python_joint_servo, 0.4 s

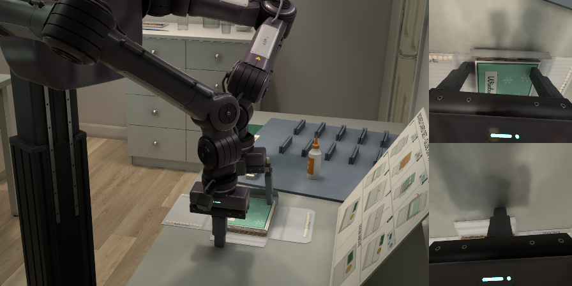R joints 91 3 -126 78 -50 12 51, 468 14 13, -5 9 -100, -89 -46 0, 0. L joints 75 46 -105 111 -69 -26 90, 398 186 20, 11 6 -99, 88 45 13, 104. Torso joints 782. Base. Camera 1104 -743 600, -61 71 -36, 75 66 2
right.servo_j([1.590, 0.052, -2.204, 1.363, -0.875, 0.202, 0.885])
right.gripper.move(0.000)
left.servo_j([1.316, 0.802, -1.835, 1.938, -1.209, -0.455, 1.574])
left.gripper.move(0.104)
torso.move(0.782)
base.move(0.000, 0.000, 0.000)

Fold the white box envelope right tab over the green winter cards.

right.servo_j([1.593, -0.025, -2.212, 1.342, -0.938, 0.159, 0.934])
left.servo_j([1.304, 0.799, -1.842, 1.922, -1.191, -0.460, 1.566])
